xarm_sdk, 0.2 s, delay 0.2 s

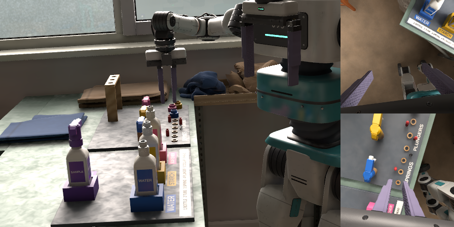R 240 -420 147, 1 0 -100, -86 51 0, 27. L 361 187 333, 0 0 -100, 0 -100 0, 128. Base. Camera 1236 1092 610, -53 -80 -27, -82 57 -6
right.set_servo_cartesian([239.5, -419.8, 147.5, -179.8, 0.4, -120.6])
right.set_gripper_position(178)
left.set_servo_cartesian([361.0, 186.9, 333.1, 179.9, 0.0, 0.1])
left.set_gripper_position(850)
base.move(0.0, 0.0, 0.0)

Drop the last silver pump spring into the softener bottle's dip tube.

right.set_servo_cartesian([175.6, -463.6, 92.1, -180.1, 0.0, -119.5])
left.set_servo_cartesian([361.1, 187.1, 333.0, 180.0, 0.0, 0.1])
base.move(-0.1, 0.0, 0.0)
